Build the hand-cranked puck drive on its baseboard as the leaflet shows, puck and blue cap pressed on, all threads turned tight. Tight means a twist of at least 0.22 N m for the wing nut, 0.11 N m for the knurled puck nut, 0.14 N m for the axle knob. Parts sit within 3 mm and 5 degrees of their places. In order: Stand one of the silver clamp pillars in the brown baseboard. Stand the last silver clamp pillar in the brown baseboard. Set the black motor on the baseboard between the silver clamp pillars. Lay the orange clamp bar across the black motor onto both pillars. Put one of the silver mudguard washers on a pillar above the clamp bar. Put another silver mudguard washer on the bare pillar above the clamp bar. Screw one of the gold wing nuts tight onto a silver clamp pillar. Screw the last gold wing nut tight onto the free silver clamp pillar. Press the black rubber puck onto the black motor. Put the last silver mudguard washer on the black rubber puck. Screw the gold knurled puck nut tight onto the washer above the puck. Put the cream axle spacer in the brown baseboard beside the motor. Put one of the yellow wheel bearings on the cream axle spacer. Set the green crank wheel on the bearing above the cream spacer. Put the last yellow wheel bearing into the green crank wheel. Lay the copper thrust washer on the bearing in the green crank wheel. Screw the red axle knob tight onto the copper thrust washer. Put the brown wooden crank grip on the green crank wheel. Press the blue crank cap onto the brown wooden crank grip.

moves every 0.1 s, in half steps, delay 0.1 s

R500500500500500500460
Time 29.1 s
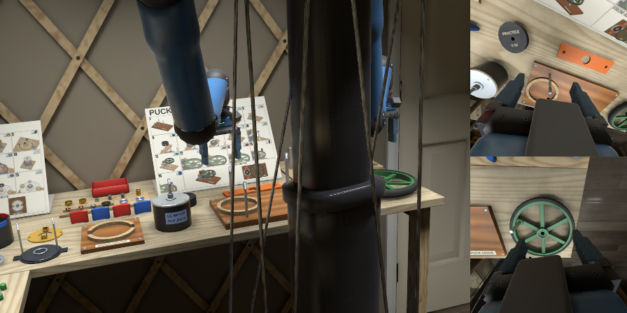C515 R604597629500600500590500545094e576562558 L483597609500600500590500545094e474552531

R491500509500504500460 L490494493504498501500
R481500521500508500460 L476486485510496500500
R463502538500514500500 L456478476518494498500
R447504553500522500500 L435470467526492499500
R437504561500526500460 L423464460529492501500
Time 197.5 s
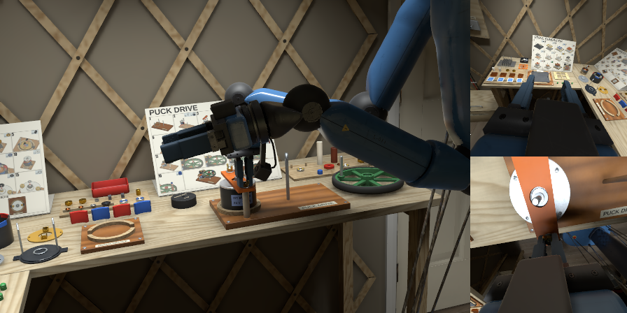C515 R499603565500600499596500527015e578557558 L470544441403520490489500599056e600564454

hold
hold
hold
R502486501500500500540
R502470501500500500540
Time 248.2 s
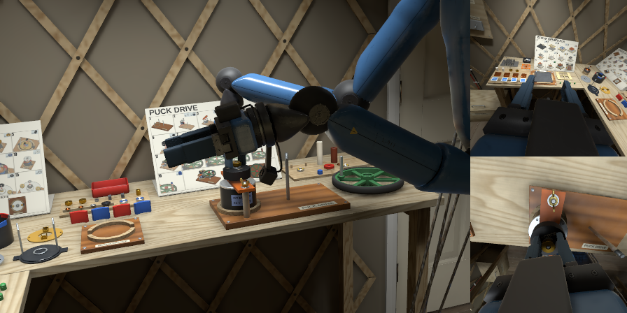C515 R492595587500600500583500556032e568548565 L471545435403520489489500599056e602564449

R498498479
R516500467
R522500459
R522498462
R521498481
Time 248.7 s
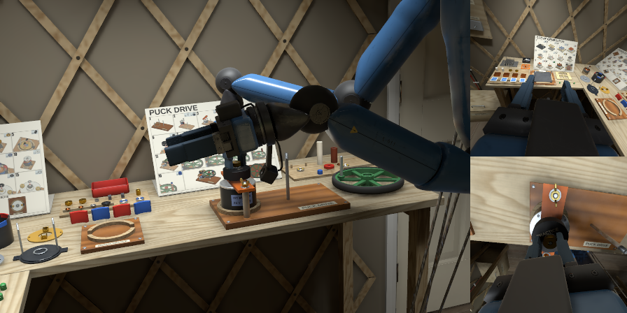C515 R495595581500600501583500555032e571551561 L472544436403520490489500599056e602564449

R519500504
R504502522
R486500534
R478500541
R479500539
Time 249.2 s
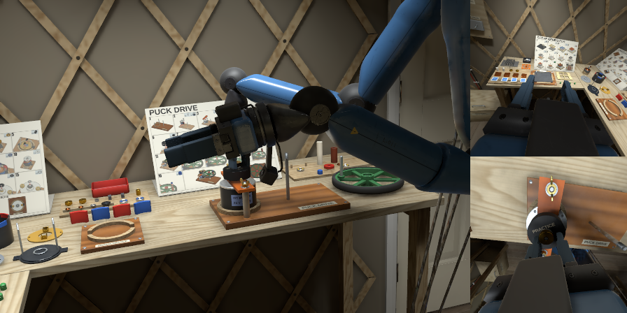C515 R495595584500600500583500556032e570550564 L472545435403520489489500599056e602564449

R479498519
R482498497
R497498476
R516500467
R522500459
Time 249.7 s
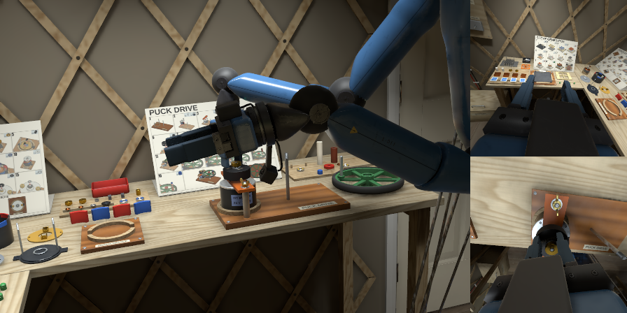C515 R492595585500600500583500555032e569549563 L472544436403520490489500599056e602564450

R522498462
R521498481
R519500504
R504502525
R486500534
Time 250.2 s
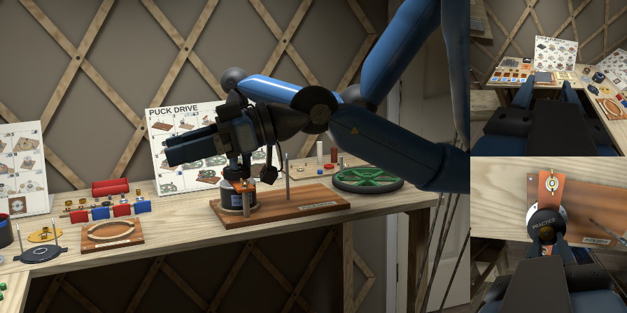C515 R497595580500600500583500556032e573552562 L472544435403520489489500599056e602564449

R478500541
R478500538
R479498519
R482498497
R499498477
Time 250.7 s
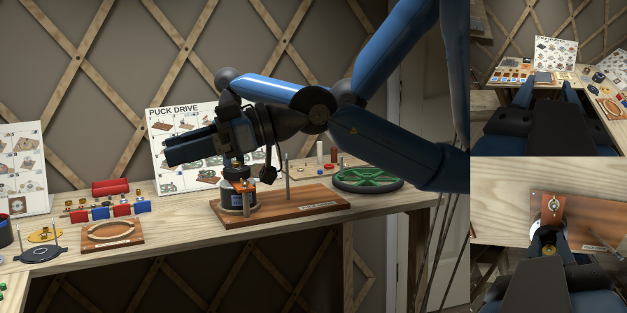C515 R491595587500600500583500555032e567548565 L472544436403520489489500599056e602564449

R516500467
R521498461
R521498461
R511500474
hold
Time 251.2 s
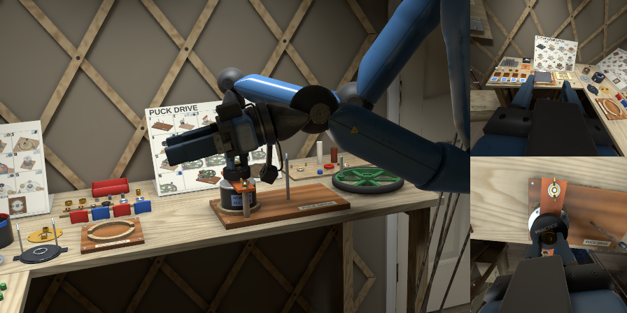C515 R496595580500600500583500555032e572552561 L472544436403520489489500599056e602564449

R498500496
hold
hold
R507500505
R515500513
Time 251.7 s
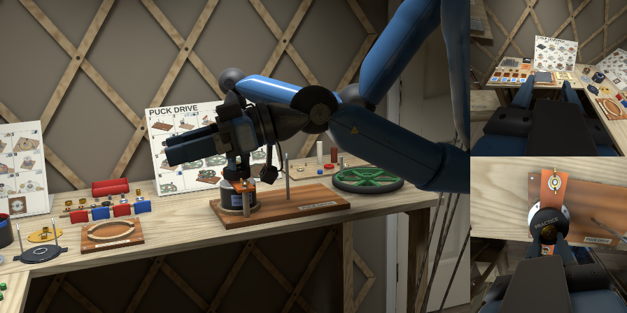C515 R496595579500600500583500555032e572552561 L472544435403520489489500599056e602564449

R505500523
R487498532
R478498541
R478498541
R479498522
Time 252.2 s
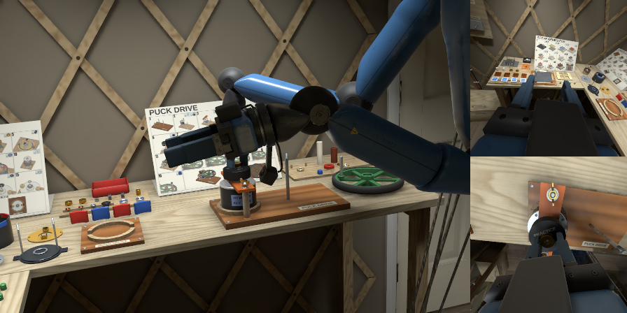C515 R494595585500600500583500556032e569549564 L471545435403520489489500599056e602564449

R482500502
R495498479
R514498466
R522498459
R521498461
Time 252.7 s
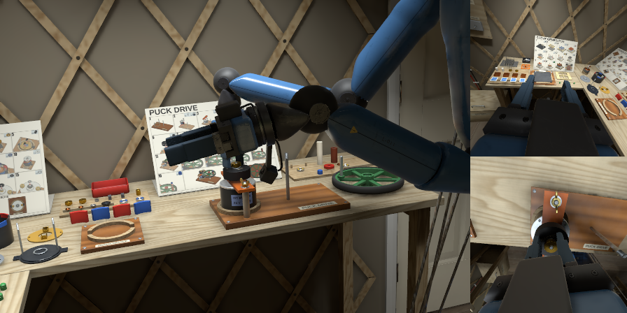C515 R493595584500600500583500555032e570550562 L472544436403520490489500599056e602564450

R513500482
R504500505
R496500517
R492500519
R494500513
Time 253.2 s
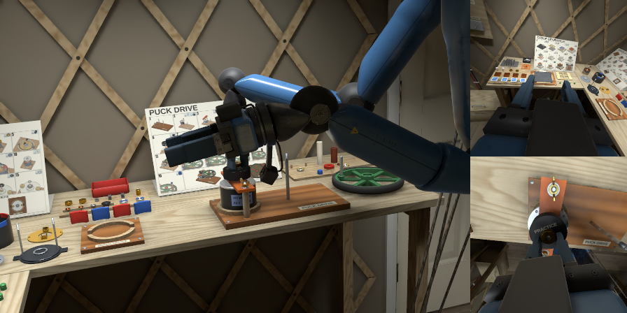C515 R495595582500600500583500555032e570550563 L472544435403520489489500599056e602564449

hold
hold
hold
R500498500500500500468
hold
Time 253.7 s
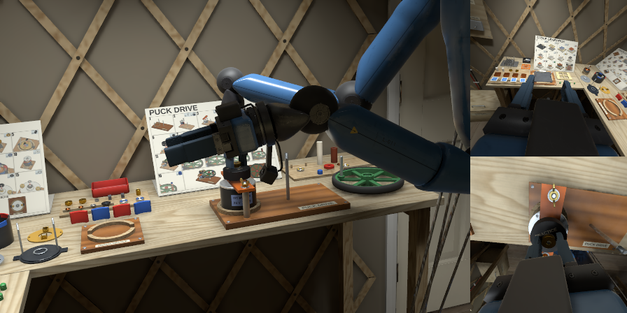C515 R494595584500600500583500555032e570550563 L472544435403520489489500599056e602564449

R500500500
hold
R500500500500502500500
R500500500500516500500
R500500500500532500500
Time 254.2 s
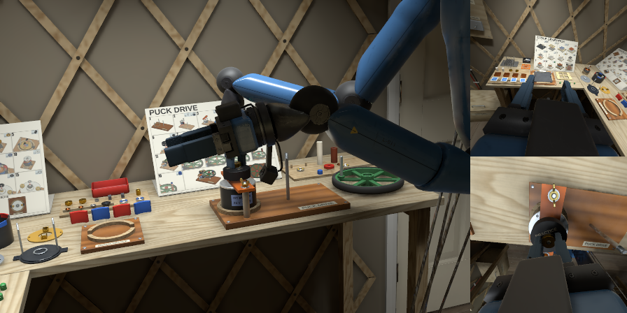C515 R494594584500600500583500555026e570550563 L472544435403520489489500599056e602564449

R500500500500542500500
R500500500500542500500
R500500500500534500500
R500500500500524500500
R500500500500490500500
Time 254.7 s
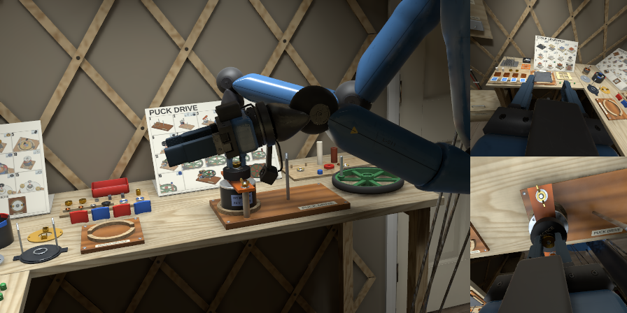C515 R494594584500600500597500525026e570550563 L472544435403520489489500599056e602564449

hold
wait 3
R500500500500500500514
hold
hold
hold
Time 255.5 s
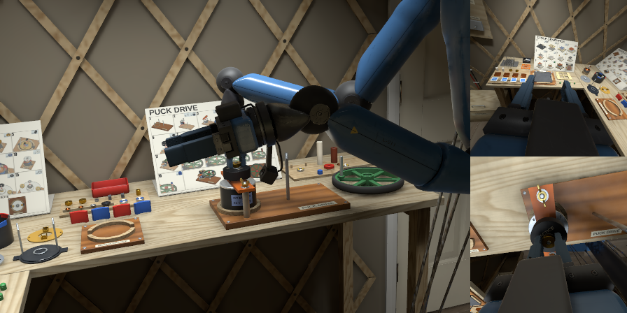C515 R494594584500600500595500531027e570550563 L472544435403520489489500599056e602564449

hold
hold
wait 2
R500478500500500500496
R503458502
R514458518
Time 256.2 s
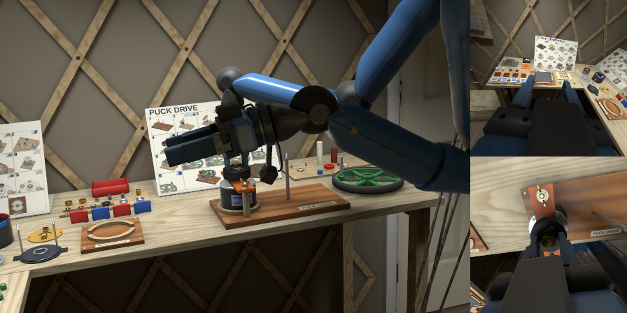C515 R494591584500600500595500531040e569550563 L472544435403520489489500599056e602564449

R527470539
R544484563500498500500
R557496579
R562504586
R562508586500498500500
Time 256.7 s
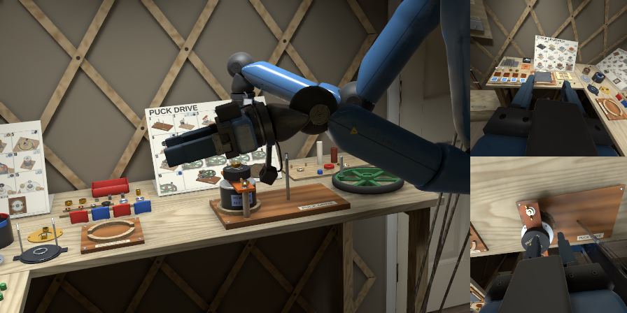C515 R505586599500600500595500531036e576552569 L472544435403520490489500599056e602564449

R561512587
R561514587
R560514584501498498500
R560516584
R559518586
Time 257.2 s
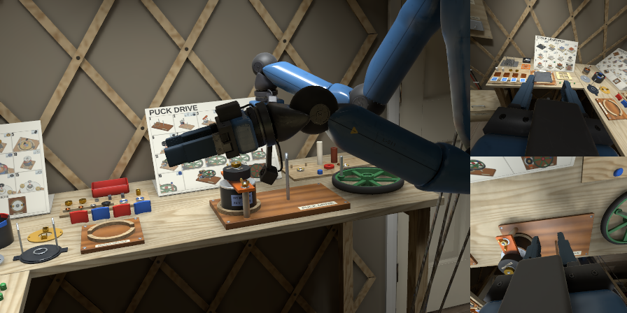C515 R522590623500600500594500533036e584554578 L472544435403520489489500599056e602564449

R561518587
R561516587500498500500
R560516584
R560518584
R562518586
